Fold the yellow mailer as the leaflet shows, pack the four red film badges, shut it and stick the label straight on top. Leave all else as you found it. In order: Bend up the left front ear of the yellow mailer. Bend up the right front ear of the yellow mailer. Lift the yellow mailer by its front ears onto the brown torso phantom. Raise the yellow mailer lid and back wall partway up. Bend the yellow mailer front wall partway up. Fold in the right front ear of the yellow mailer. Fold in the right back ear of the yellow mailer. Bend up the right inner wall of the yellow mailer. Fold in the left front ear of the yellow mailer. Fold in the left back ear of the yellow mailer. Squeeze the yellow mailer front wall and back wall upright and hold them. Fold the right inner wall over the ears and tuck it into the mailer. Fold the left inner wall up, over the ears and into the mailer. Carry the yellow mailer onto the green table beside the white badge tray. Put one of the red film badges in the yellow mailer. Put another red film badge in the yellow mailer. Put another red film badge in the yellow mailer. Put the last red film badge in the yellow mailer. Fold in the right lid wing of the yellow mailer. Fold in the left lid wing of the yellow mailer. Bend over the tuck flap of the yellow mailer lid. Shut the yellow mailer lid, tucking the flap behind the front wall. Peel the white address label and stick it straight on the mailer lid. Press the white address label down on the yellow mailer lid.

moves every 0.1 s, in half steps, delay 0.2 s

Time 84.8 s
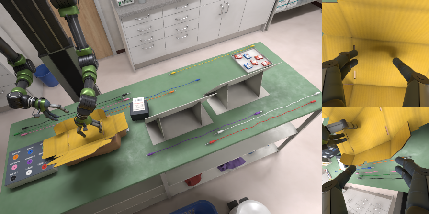C554 R326719406553585498415552492090t500446645i512553647m488553647e251691486 L375739385507599487407502464080t500549646i512453647m488452647e366685482

R476526497506486496500
R478536493506488496500
R480544489506488496500
R480554487506490496500 Lm500501501
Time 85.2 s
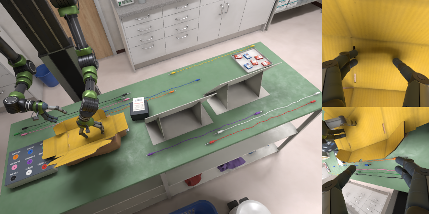C554 R322723406555584505417555487090t500446645i512553647m488553647e253692483 L375742384506599489407502464080t500549645i512453647m488451646e367684480

R480558489506490496500
R486542490
Lm500501502
R498508498
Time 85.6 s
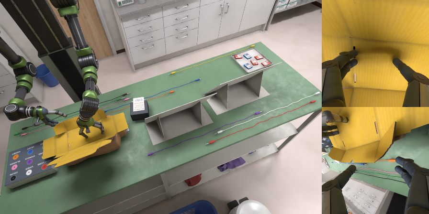C554 R319732404557582511420557484090t500446645i512553647m488553647e255692479 L375742384506599489407501464080t500549645i512453647m488451646e367684480

hold
hold
hold
R506508488500496500500 Lt500503501i500498500m500500502
R511512476500494500500 Lm500499502
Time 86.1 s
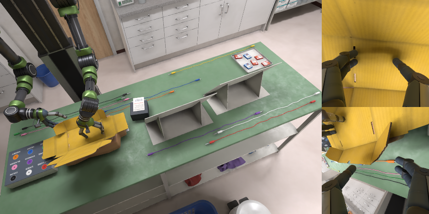C554 R319733404556582511420557484090t500446645i512553647m488553647e255692479 L375742384506599489407502464080t500549645i512453647m488451646e367684480

R517510463500492500500
R519502457 Lt500504500
R523486453 Lm500498501
R529472455
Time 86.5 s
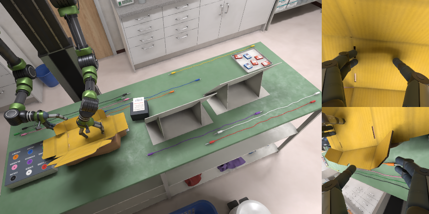C554 R321734399556582513420558481090t500446645i512553647m488553647e257692472 L375742384506599489407502464081t500549646i512451647m488452647e367684480

R539462461 Lm500497501
R551458469 Lt500505500
R559456474
R564458482 Lm500496500
